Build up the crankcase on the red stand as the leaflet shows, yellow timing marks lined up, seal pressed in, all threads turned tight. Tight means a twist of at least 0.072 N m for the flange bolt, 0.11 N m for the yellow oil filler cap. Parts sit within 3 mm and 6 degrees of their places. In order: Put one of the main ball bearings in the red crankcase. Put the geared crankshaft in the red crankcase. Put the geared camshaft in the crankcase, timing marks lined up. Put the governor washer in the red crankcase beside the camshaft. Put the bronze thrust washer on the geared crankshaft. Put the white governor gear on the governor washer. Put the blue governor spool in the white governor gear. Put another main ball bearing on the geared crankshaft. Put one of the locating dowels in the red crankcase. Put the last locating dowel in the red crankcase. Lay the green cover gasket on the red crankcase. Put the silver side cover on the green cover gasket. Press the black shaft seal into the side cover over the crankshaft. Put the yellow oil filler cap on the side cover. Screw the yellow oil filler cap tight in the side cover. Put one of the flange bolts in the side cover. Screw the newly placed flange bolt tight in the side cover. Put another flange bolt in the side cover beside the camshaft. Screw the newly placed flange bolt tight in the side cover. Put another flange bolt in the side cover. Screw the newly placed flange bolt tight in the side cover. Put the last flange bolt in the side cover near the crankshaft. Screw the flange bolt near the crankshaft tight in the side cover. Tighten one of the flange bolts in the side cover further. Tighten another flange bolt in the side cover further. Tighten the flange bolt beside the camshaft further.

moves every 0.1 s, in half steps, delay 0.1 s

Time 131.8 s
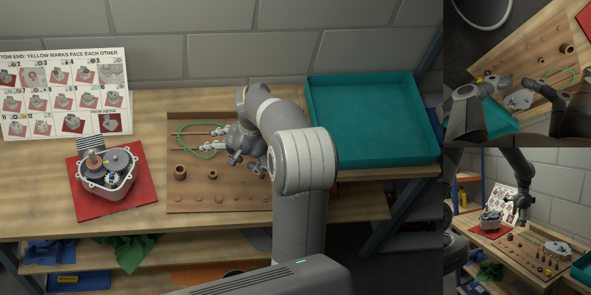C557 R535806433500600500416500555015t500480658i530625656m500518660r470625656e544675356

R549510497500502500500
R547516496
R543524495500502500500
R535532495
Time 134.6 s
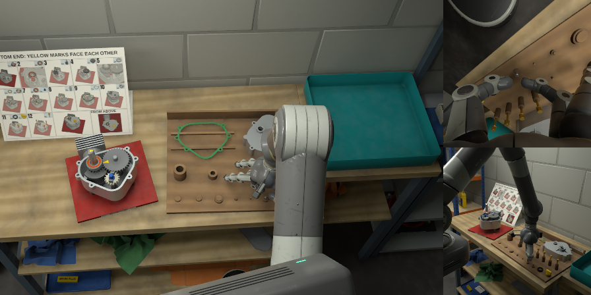C557 R552847431500600500418500557015t500480658i530625656m500518660r470625656e548693381

R501524502502502501500
R501526502
R500520500
R500512500
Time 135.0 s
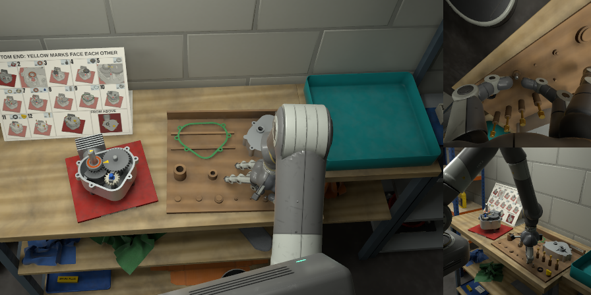C557 R552852432500600500419500558015t500480658i530625656m500518660r470625656e549696385

hold
hold
hold
Rt500504500m500496500
Rt500505500
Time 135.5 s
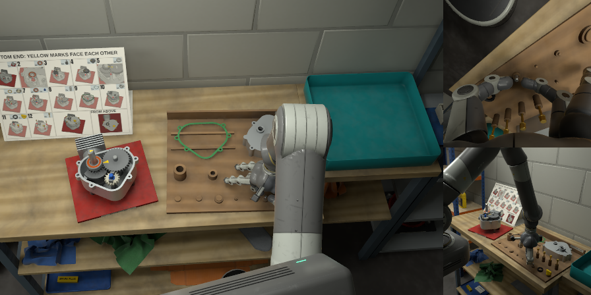C557 R552853432500600501418500558015t500480658i530625656m500518660r470625656e549696385

Rm500495500
Rt500504500m500495500
Rt500504500m500495500
Rm500495500
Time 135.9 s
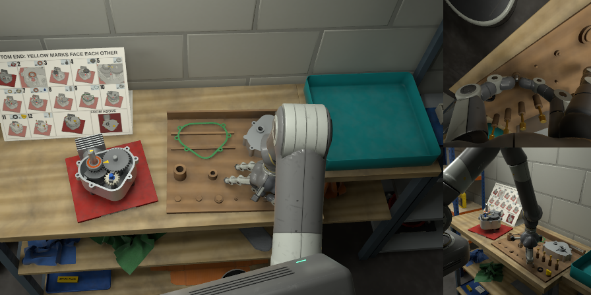C557 R552853432500600501418500558003t500485658i530625656m500512660r470625656e549696385

Rt500504500m500496500
Rt500500499i500499501m500498499r500499501
Rt500502498i500495504m500496497r500495504
Rt500504497i500493506m500493495r500493506
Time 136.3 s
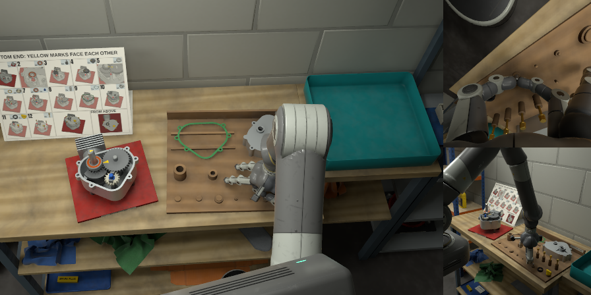C557 R552853432500600501418500558001t500486658i530625657m500510660r470624657e549696385

Rt500504497i500493506r500492506
Rt500505497i500492506m500492496r500492506
Ri500492506r500492506
Ri500492506r500492505
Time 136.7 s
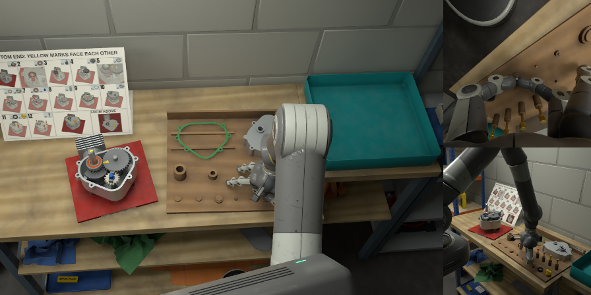C557 R552853432500600501418500558001t500486658i530615665m500510660r470615665e549696385

Ri500492505r500492505
R500494500i500492505r500492505
R500490500i500492505r500492505
R500486500i500492505r500492505
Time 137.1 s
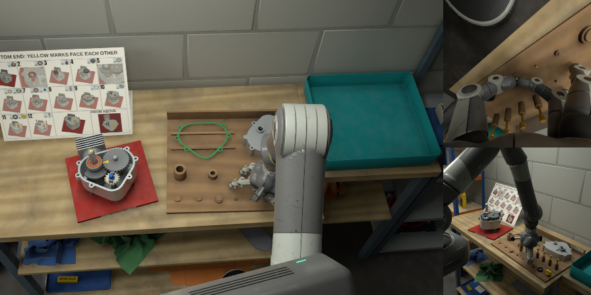C557 R552852432500600501418500558000t500486658i530605671m500510660r470605671e549696384

R500486500i500494503r500492504
R500482500
R500480500
R500486500i500498501r500498501
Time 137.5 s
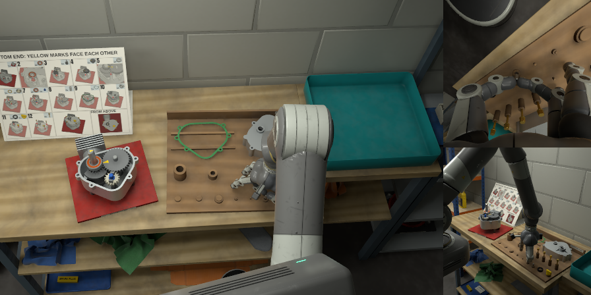C557 R552848432500600501418499558000t500486658i530598675m500510660r470596676e549693382

hold
R500500500
hold
R500496500
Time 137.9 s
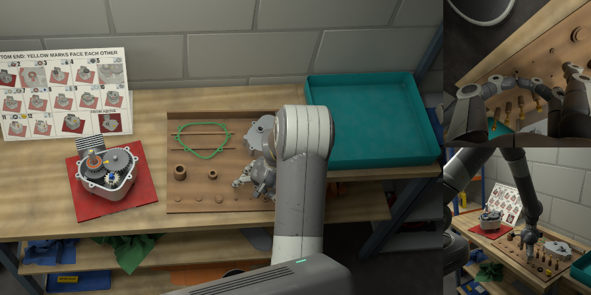C557 R552847432500600501418500558000t500486658i530596676m500510660r470595676e549693381

R500478500
R500454500
R498430499
R498412499
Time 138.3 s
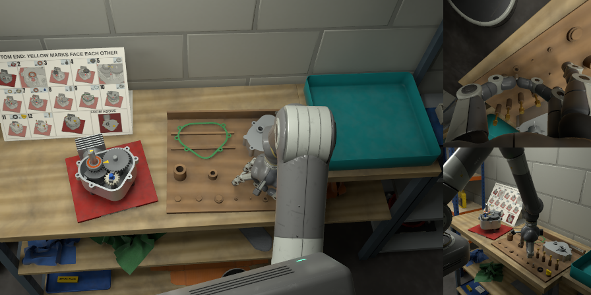C557 R552840432500600501418499558000t500486658i530596676m500510660r470595676e548687375

R500396500
R500386500498500499500
R489382501
R474388503
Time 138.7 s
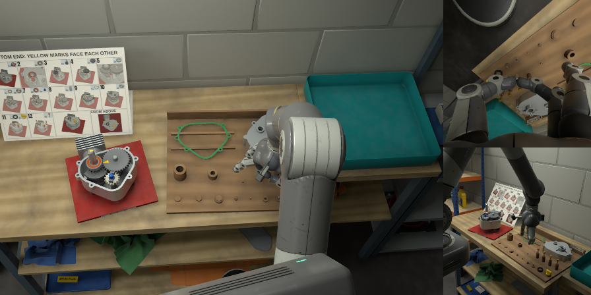C557 R552816432500600501418499558000t500486658i530596676m500509660r470595676e548677359

R441410505
R410438504496502499500
R389468505496504501500
R380490507
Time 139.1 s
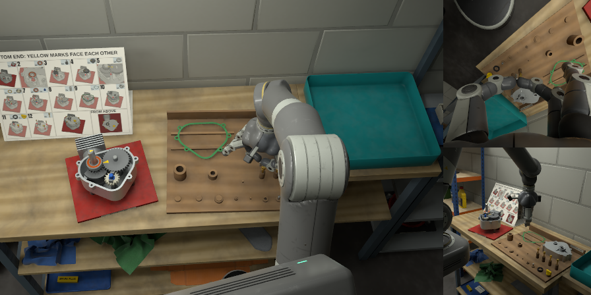C557 R537799432500600500419500559000t500486658i530596676m500509660r470595676e543673352

R378500506498502501500
R378502506498504501500
R378502506498504501500
R379500504498502501500
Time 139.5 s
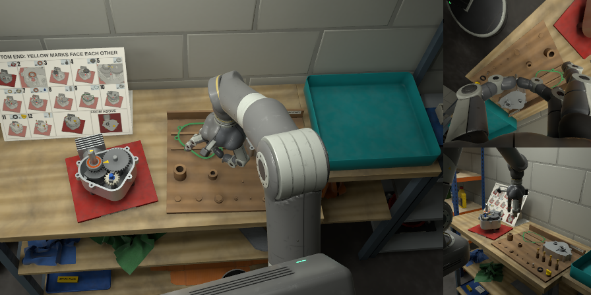C557 R510799433500600498421501561000t500486658i530596676m500509660r470595676e535677357

R379500504498502501500e449522521
R381500505
R379500504499502502500
R381500505499502504500
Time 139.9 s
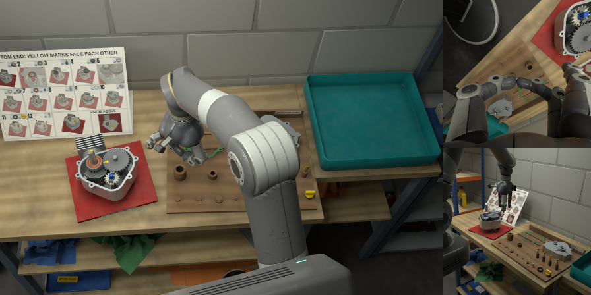C557 R482799434500600496422502562000t500486658i530596676m500509660r470595676e523682362

R380502507499502504500
R380502507499504502500
R379500504
R379500504499502502500
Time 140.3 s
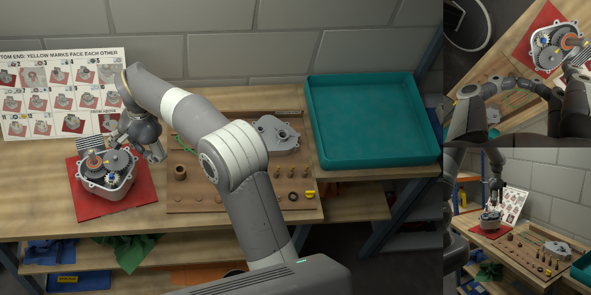C557 R455799435499600495423502564000t500486658i530596676m500509660r470595676e510692368

R381500505499502504500
R382504505499502504500
R384512506499502502500
R391524506499502502500
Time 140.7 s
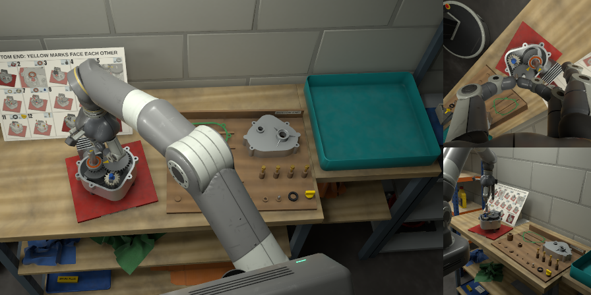C557 R429799436498600494424503566000t500486658i530596676m500509660r470595676e495708373

R410552504499502502500
R437582504499502502500
R466592503
R489582503
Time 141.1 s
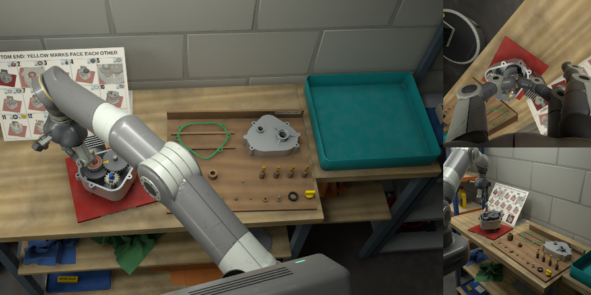C557 R411813437498600492426504567000t500486658i530596676m500509660r470595676e484727377

R501562502
R504544501
R502524501
hold
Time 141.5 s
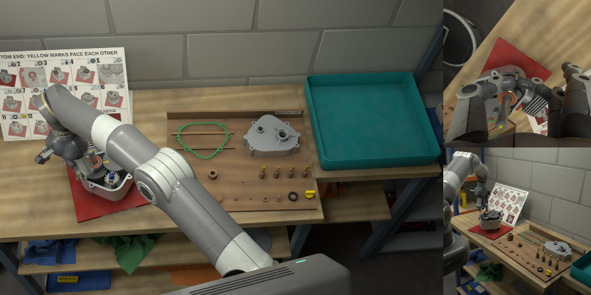C557 R410826437497600492425503567000t500486658i530596676m500509660r470595676e483731378

hold
hold
hold
hold
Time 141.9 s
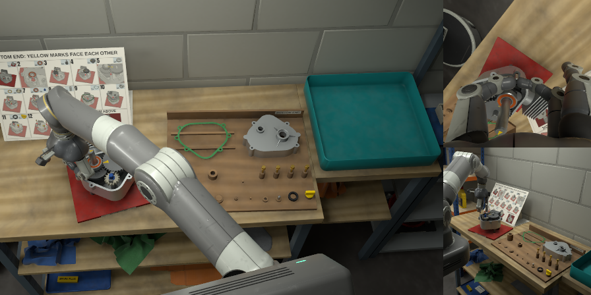C557 R410826437497600493425503567000t500486658i530596676m500509660r470595676e483731378

hold
R501506502499500502500
R503512505497502503500
R503514505
R501512502
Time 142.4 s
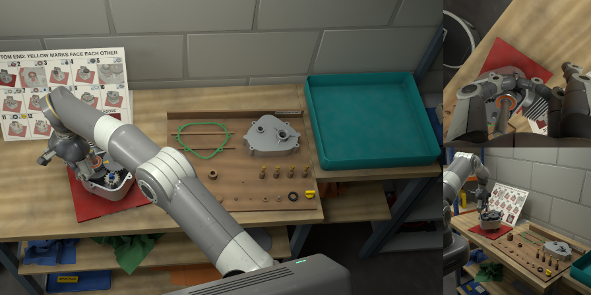C557 R411828438496600492426502567000t500486658i530596676m500509660r470595676e484732379

R501514498
R501518498
R500512500
hold
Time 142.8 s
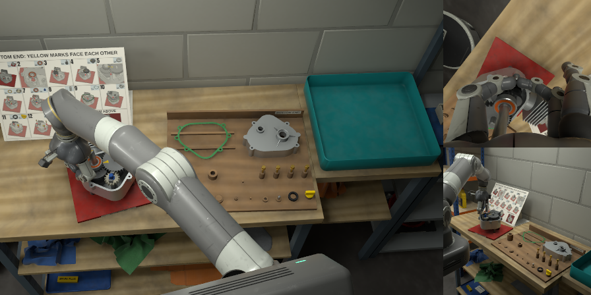C557 R411830437495600491426502567000t500486658i530596676m500509660r470595676e484733379

hold
Rt500503498m500496498
Rt500500501m500499500
Rt500498500m500502500
Rt500497500m500503500
Rt500495500m500505500
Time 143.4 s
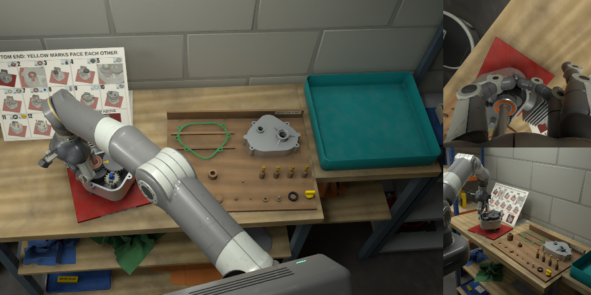C557 R411830437496600492426502567002t500485658i530596676m500510660r470595676e484733379

Rt500494500i500508496m500507500r500509496
Rt500497500i500517490r500517491
Ri500516490r500518489
Ri500515490r500515490
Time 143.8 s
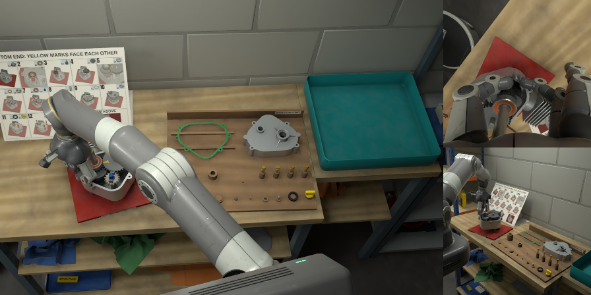C557 R411831437496600492426502567014t500480658i530608670m500517660r470607670e484733379

Ri500513490r500513490
R500494500i500509492r500510492
R500486500i500505496
R500480500i500503497r500503497
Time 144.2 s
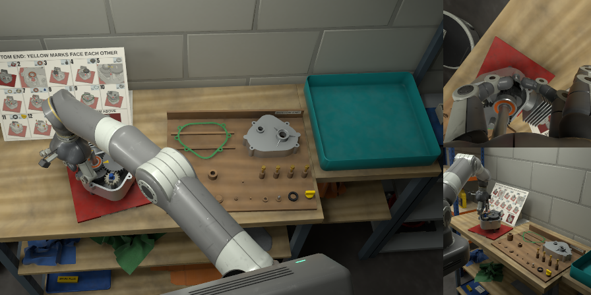C557 R411830437496600492426502567015t500480658i530620661m500518660r470622659e484732379

R502476501
R502482501i500505496r500501499
R500492500i500505496
R500498500
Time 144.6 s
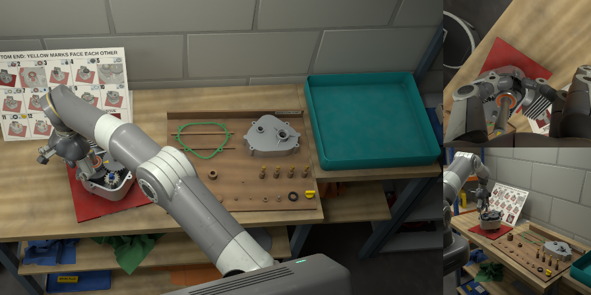C557 R411826437495600492426502567015t500480658i530621661m500518660r470624657e484731379

Ri500503497
hold
hold
hold
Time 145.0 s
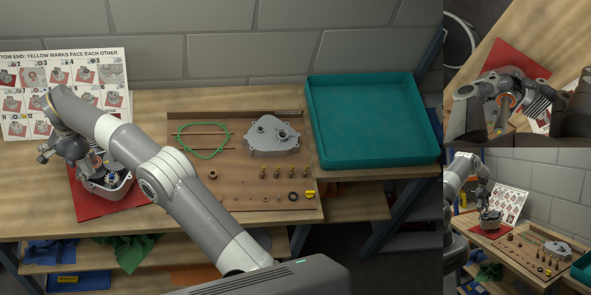C557 R411826438496600492426502567015t500480658i530624657m500518660r470625657e484731379

hold
R500476500
R502452499
R511428499500498500500
R525420499
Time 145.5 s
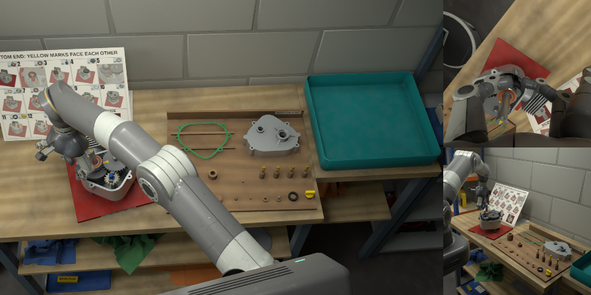C557 R411819437495600492426502567015t500480658i530625657m500518660r470625657e486726378

R558424499501496498500
R590440496501494498500
R611464495501494498500
R619488495501492498500
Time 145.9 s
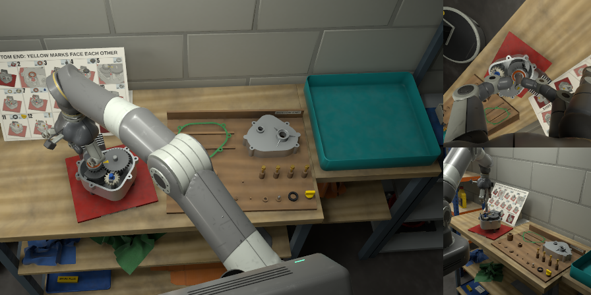C557 R426804437496600493424502565015t500480658i530625657m500518660r470625657e498706374

R621500496501492498500
R622500494501492498500
R624498494501492498500
R622498494501492496500
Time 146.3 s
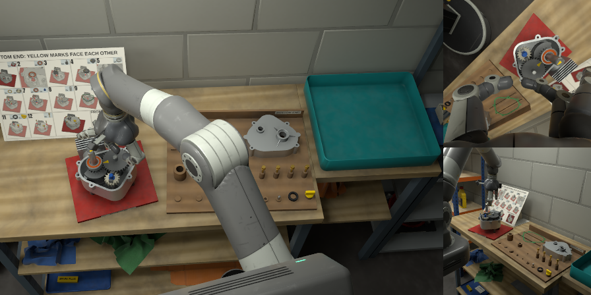C557 R453803436497600494420501560015t500480658i530625657m500518660r470625657e513692370

R621500496501492496500
R621500496501492498500
R621500496501492498500
R621500496501492498500
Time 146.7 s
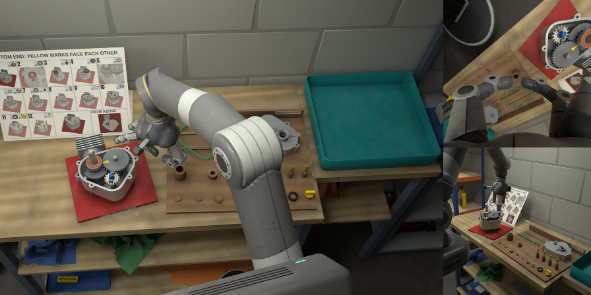C557 R480803435498600495416501554015t500480658i530625657m500518660r470625657e526683364

R621500496501492498500
R621500496503494497500
R622500494503494497500
R620498493501492498500
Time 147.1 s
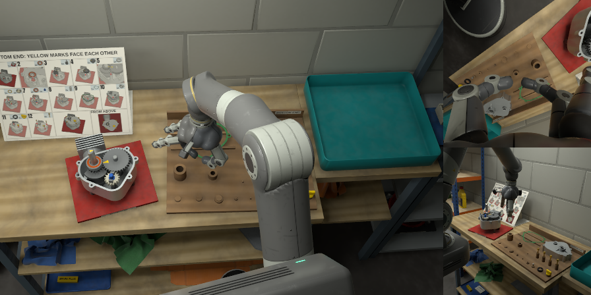C557 R507803434499600497413500549015t500480658i530625657m500518660r470625657e537678359

R621498496501492498500
R621500496501492498500
R621500496501492498500
R619504495502494499500
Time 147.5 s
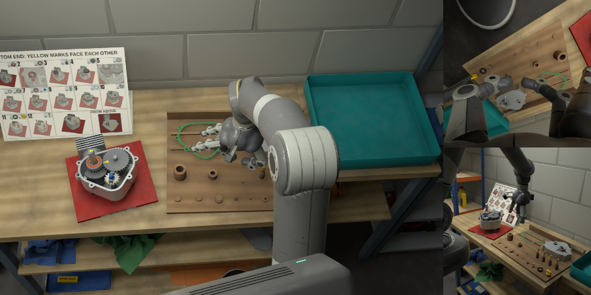C557 R534803433499600498410500543015t500480658i530625657m500518660r470625657e546675355

R615520496502494499500
R607542496501494498500
R575576498501496498500e518522542
R544602499502496499500
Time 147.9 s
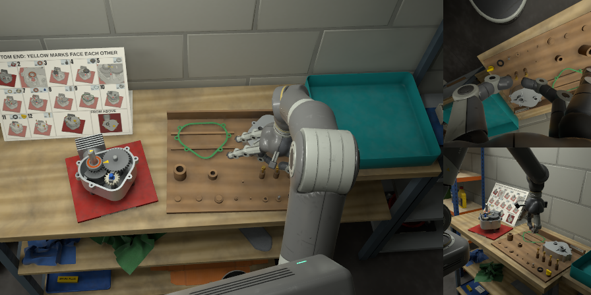C557 R559810433499600499408500539015t500480658i530625657m500518660r470625657e553678360

R517616498
R504614499
R500600500
R496584499
